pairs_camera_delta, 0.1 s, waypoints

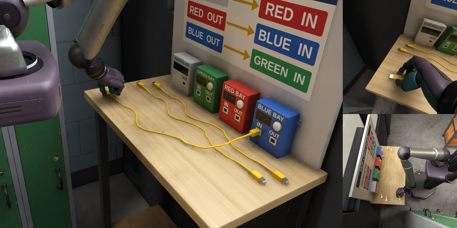R -220 -76 1187, -27 61 74, 85 -21 48, 1, tips 13 36 124, 17 59 125, 6 44 71, -10 40 63, -21 39 56. Base. Camera 1413, 5 -87 -48

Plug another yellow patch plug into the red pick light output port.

position x=+1 y=-9 z=-5 grip=-1 thumb thumb_x=+7 thumb_y=+30 thumb_z=-13 index index_x=+4 index_y=-29 index_z=-14 middle middle_x=+0 middle_y=+0 middle_z=-4 ring ring_x=+0 ring_y=+0 ring_z=-4 little little_x=+1 little_y=+1 little_z=-2 | base forward=+0 left=+0 turn_left=+0.0
